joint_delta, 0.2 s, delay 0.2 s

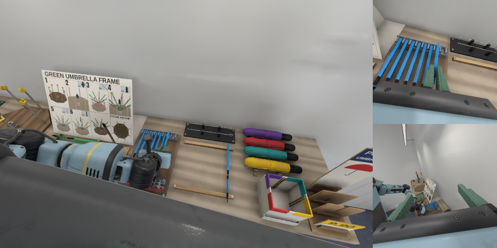R joints 53 48 1 113 -63 68 -28, 435 -236 539, 31 95 -7, 95 -31 4, 110. L joints 63 47 -98 120 -7 -77 -80, 436 201 66, 78 5 -62, 7 -100 0, 7. Torso joints 498. Base. Head 14 49. Camera 115 19 639, 63 16 -76, 25 -97 0

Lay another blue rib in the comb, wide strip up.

L490493497481487510508493 E500499
